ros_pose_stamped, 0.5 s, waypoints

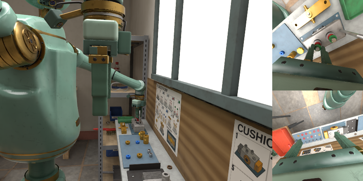R 276 -402 414, 0 0 -100, 0 100 0, 110. L 456 507 101, -1 0 -100, 67 74 -1, 22. Base. Camera 299 -715 480, 11 98 -16, 99 -10 3
right_pose: {position: {x: 0.2761, y: -0.4017, z: 0.4140}, orientation: {x: 0.000, y: -1.000, z: 0.000, w: 0.000}}
right_gripper: {position: 0.1100}
left_pose: {position: {x: 0.4556, y: 0.5074, z: 0.1011}, orientation: {x: -0.359, y: -0.933, z: 0.002, w: 0.004}}
left_gripper: {position: 0.0224}
base: {forward: 0.0000, left: 0.0000, turn_left: 0.000}

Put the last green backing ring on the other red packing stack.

right_pose: {position: {x: 0.2765, y: -0.4016, z: 0.4142}, orientation: {x: 0.000, y: -1.000, z: 0.000, w: 0.000}}
left_pose: {position: {x: 0.4561, y: 0.5070, z: 0.0942}, orientation: {x: -0.360, y: -0.933, z: 0.001, w: 0.000}}
left_gripper: {position: 0.0000}
base: {forward: 0.0000, left: -0.0001, turn_left: 0.000}
